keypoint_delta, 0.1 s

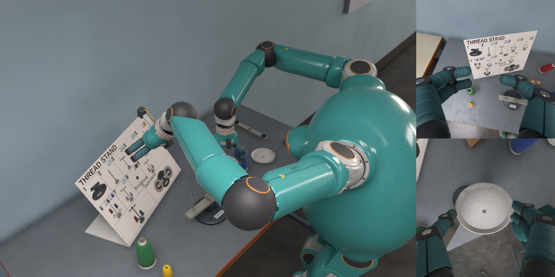R 17 904 1025, -1 100 0, 96 1 28, 96, tips 0 -61 146, 12 53 147, -12 53 147. L -220 653 821, -57 70 42, 59 0 81, 44, tips 0 31 129, 12 -30 131, -12 -30 130. Base. Camera 1088, -3 61 79, 100 5 0

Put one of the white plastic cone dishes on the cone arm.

R500505500514500504486500496t500512501i500492501m500490501 L500500500502499503497500496t500500500i500501500m500501500 B500500500
